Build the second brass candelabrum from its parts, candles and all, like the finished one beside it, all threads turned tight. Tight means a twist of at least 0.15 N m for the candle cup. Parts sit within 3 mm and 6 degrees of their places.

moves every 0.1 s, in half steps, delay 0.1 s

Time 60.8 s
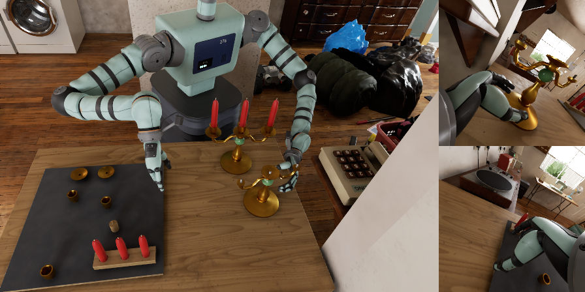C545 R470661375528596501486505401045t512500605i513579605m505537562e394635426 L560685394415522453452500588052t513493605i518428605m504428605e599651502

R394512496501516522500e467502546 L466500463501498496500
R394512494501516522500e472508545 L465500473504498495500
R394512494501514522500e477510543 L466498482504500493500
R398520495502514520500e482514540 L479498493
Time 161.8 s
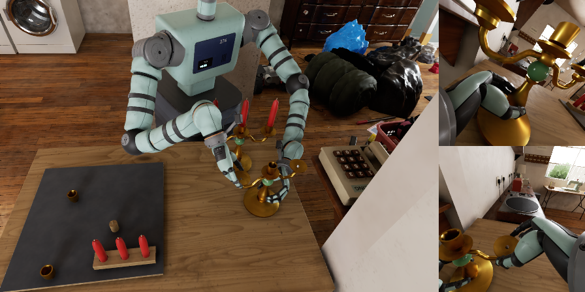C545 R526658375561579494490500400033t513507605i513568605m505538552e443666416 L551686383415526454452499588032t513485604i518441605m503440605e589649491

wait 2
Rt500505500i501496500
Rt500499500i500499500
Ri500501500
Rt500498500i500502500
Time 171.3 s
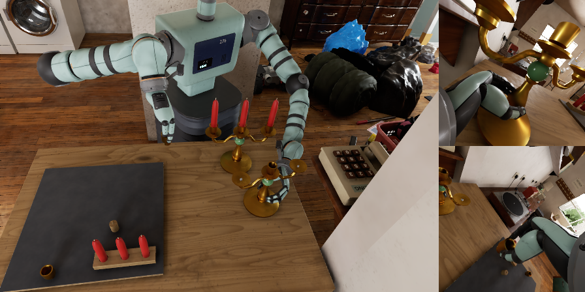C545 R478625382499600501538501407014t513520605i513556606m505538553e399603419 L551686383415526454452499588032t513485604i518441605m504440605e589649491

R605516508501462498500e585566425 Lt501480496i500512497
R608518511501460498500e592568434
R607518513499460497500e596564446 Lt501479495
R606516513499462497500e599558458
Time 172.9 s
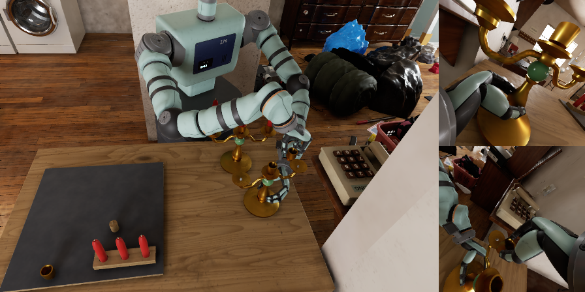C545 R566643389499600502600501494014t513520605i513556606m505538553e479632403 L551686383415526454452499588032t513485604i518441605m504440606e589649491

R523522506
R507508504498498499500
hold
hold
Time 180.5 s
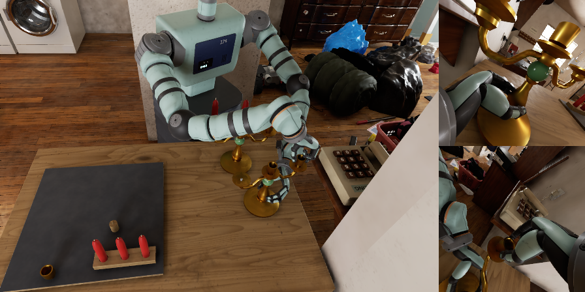C545 R573652390502600499600498498015t512519605i513556606m505538558e483636406 L551686383415526454452499588032t514485604i518441605m504440605e589650491

Rt502496500i499505500 Lt500479495
Rt497497500i503503500
Rt490500500i510500500
Rt484505500i515495500
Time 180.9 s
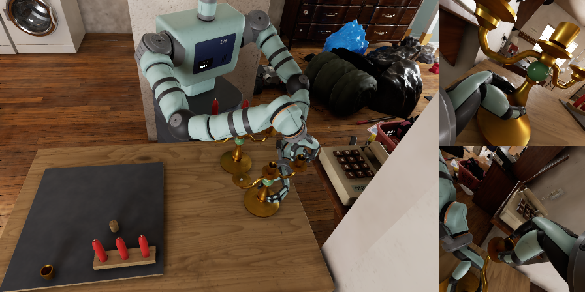C545 R573651390502600499600498498021t513516605i514560606m505538558e483636406 L551686383415526454452499588032t513485604i518441605m504440605e589650491

Rt485508499i514493499
Rt492509499i507492499
Rt500510500i499491499
Rt506510500i494490499
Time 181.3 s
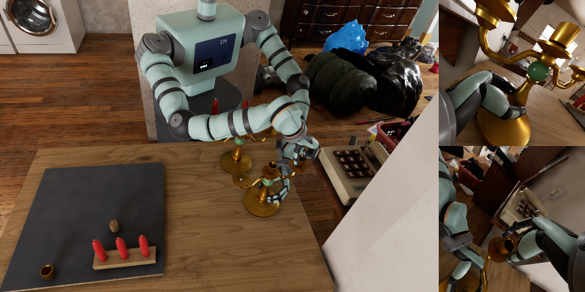C545 R573651390502600499600498498010t497523605i528553606m505538558e483636406 L551686383415526454452499588032t513485604i518441605m504440605e589650491

Rt508507500i494492498
Rt508506500
Rt508505500i495494498
Rt509505499i494495497
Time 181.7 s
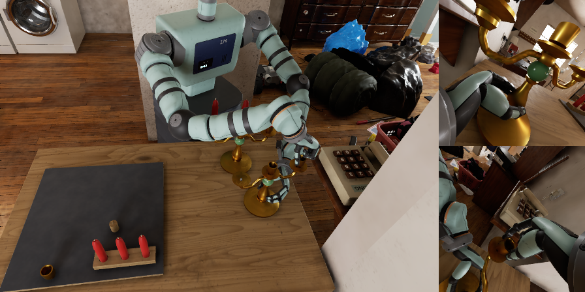C545 R573651390502600499600498498007t499525605i525551606m505538558e483636406 L551686383415526454452499588032t513485604i518441605m504440605e589649491

Rt510505499i493495498
Rt511506498i493495497
Rt512507498i493494498
Rt512508498i494493498
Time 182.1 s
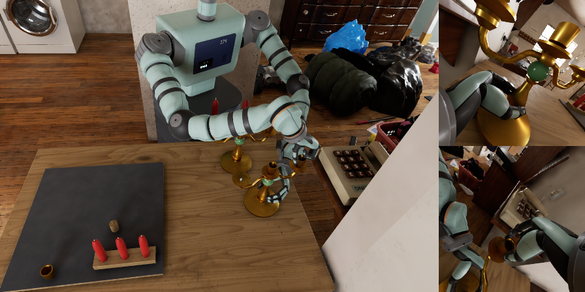C545 R573652390502600499600498498012t505521605i519554606m505538558e483636406 L551686383415526454452499588032t513485604i518441605m504440605e589649491

Rt510509498
Rt506500500i497500500
Rt503498500i498502500
Rt502496500i498504500
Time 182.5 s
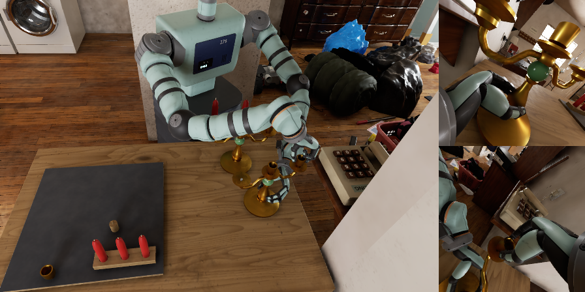C545 R573652390502600499600498498016t513519605i513557606m505538558e483636406 L551686383415526454452499588032t513485604i518441605m504440605e589649491

Rt500497500i501504500
Rt493499500i507502500
Rt486503500i513498500
Rt483507499i515493499
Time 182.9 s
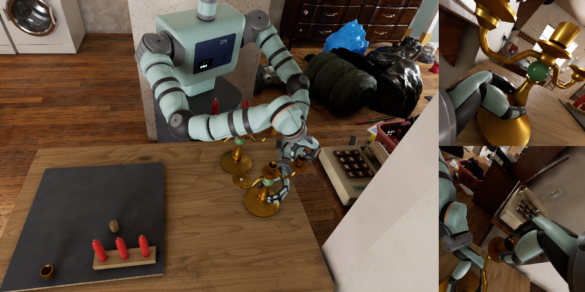C545 R573651390502600499600498498021t510516605i516560606m505538558e483636406 L551686383415526454452499588032t513485604i518441605m504440605e589650491

Rt489508499i510492499
Rt497509500i503491499
Rt505510500i497490499
Rt508510500i494490498 Lt502480496
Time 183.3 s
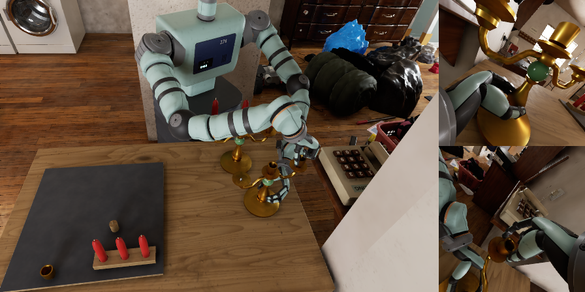C545 R573651390502600499600498498008t497524605i528551605m505538558e483636406 L551686383415526454452499588032t513485604i518441605m504440605e589649491

Rt508506500i495493499
Rt508505500i495494498
Rt509505500i494495498
Rt509505499i493495497
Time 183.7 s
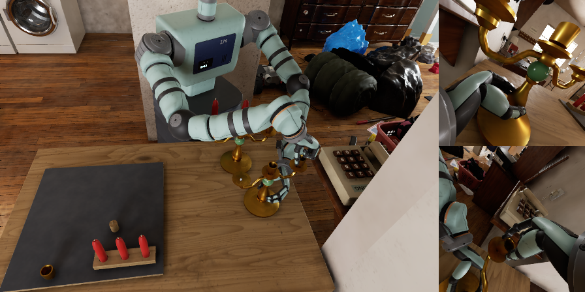C545 R573651390502600499600498498007t500525605i526551606m505538558e483636406 L551686383415526454452499588032t513485605i518441605m504440605e589649491

Rt511505498i493495497
Rt511506498i493494497
Rt511507498i493493498
Rt510509498i494493498
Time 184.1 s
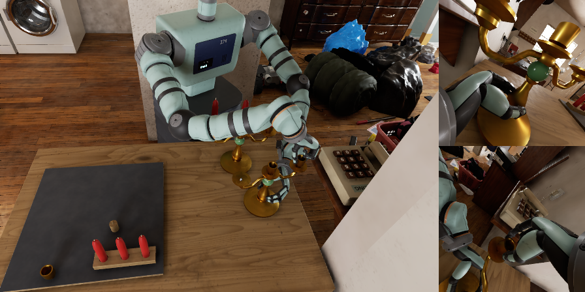C545 R573652390502600499600498498013t507520605i518554606m505538558e483636406 L551686383415526454452499588032t513485605i518441605m504440605e589649491

Rt509510498
Rt505500500i498502500
Rt503497500i499505500
Rt501496500
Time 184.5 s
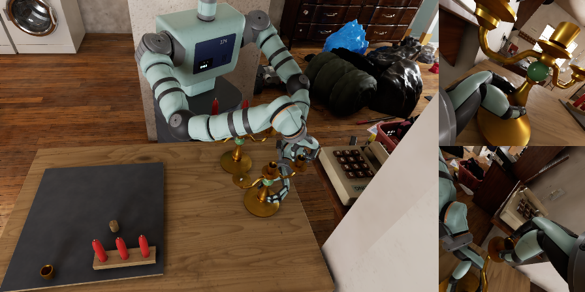C545 R573652390502600499600498498016t514519605i513557606m505538558e483636406 L551686383415526454452499588032t513485605i518441605m504440605e589649491

Rt495498500i504503500
R499498502t488501500i511499500
Rt483505500i515495500
Rt485507499i513493500
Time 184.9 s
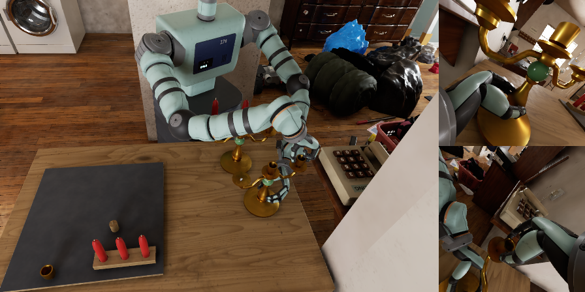C545 R573652390502600499600498498020t507517605i519560606m505538558e483636406 L551686383415526454452499588032t513485605i518441605m504440605e589649491

Rt494509499i506492499
Rt502510500i498490499
Rt507511500i494489498
Rt508507500
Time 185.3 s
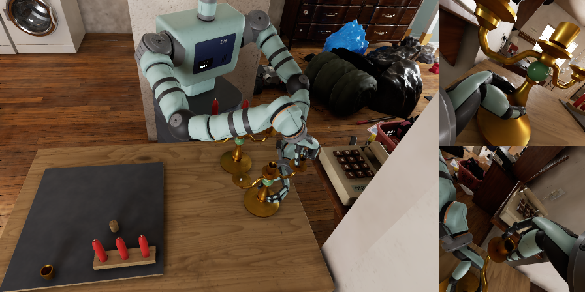C545 R573652390502600499600498498007t498525605i527550606m505538558e484636406 L551686383415526454452499588032t513485605i518441605m504440605e589649491

Rt508506500i495494498
Rt509505500i495494498
Rt510505499i494495497
Rt510505498i493495497
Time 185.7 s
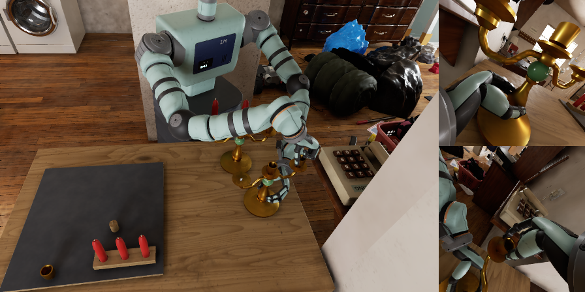C545 R573652390502600499600498498008t501525605i525551606m505538558e483636406 L551686383415526454452499588032t513485605i518441605m504440605e589649491

Rt511506498i492494497
R499496504t511507498i492494498
Rt511508498i494493498
Ri496492498
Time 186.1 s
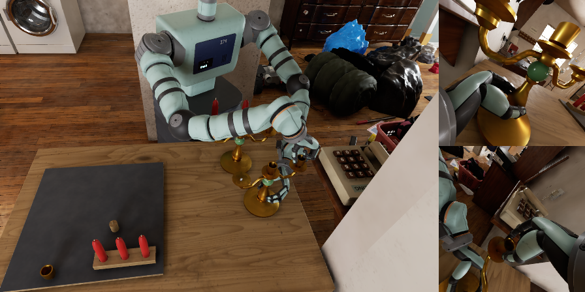C545 R573652390502600499600498498014t508520605i516555606m505538558e483636406 L551686383415526454452499588032t513485605i518441605m504440605e589649491

Rt505500500i497501500
Rt503498500i498504500
Rt502496500i499505500
Rt499497500i502504500
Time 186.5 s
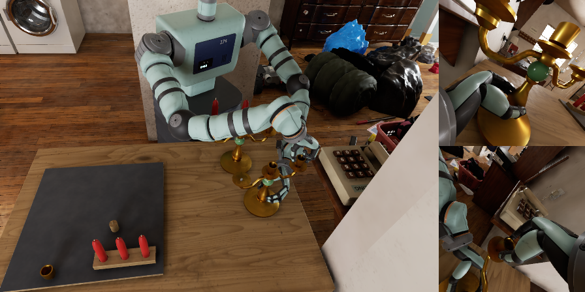C545 R573652390502600499600498498018t513518605i512558606m505538558e483636406 L551686383415526454452499588032t513485605i518441605m504440605e589649491

Rt491499500i508501500
Rt485504500i514496500
Rt484508499i515493500
Rt490509500i509492500
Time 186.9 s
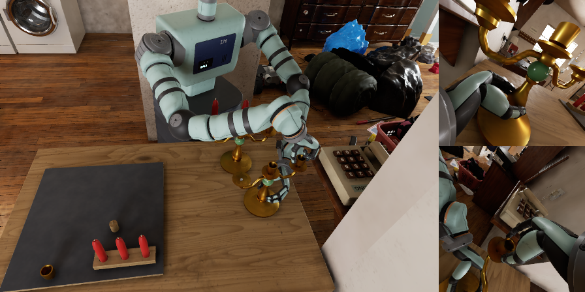C545 R573652390502600499600498498019t503517605i522558606m505538558e483636406 L551686383415526454452499588032t513485605i518441605m504440605e589649491

Rt499510500i502491499
Rt506510500i496490498
Rt508510500i494490498 Lt502479495m500507498
Rt508506500i494493498
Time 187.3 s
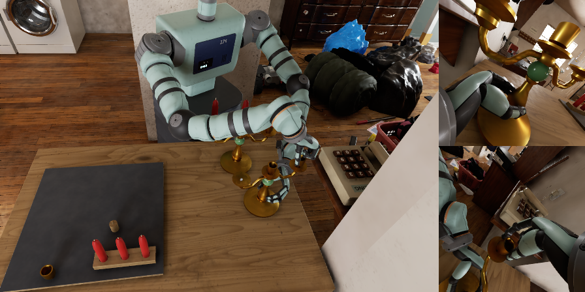C545 R573652390502600499600498498006t498526605i527550606m505538558e483636406 L551686383415526454452499588032t513485605i518441605m504440605e589649491

Rt508505500i494494498
Rt509504499i493494497
Rt510505498i493494497
Rt510505498i493494497
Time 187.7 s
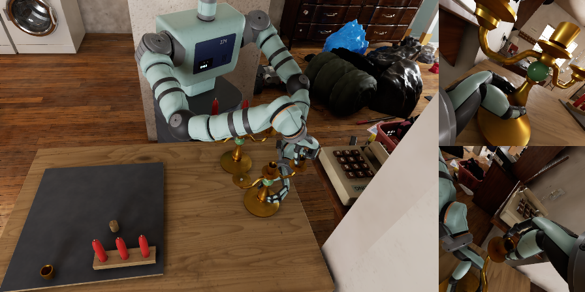C545 R573652390502600499600498498008t502524605i523552606m505538558e483636406 L551686383415526454452499588032t514485605i518441605m504440605e589649491

Rt511506498i493494498
Rt511507498i494493498
Rt510509498i495492498
hold
